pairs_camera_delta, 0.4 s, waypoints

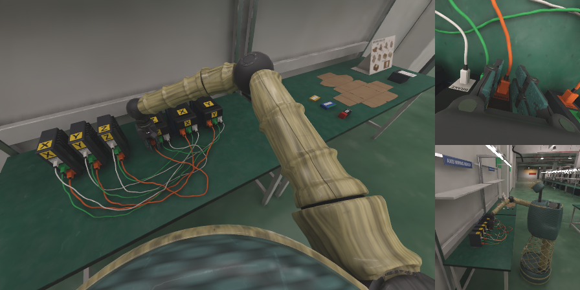R -334 3 832, -1 66 75, -88 34 -32, 28. Base. Head -8 47. Camera 678, 0 -68 -73

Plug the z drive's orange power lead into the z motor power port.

position x=+7 y=-5 z=-24 | base forward=+0 left=+0 turn_left=+0.0
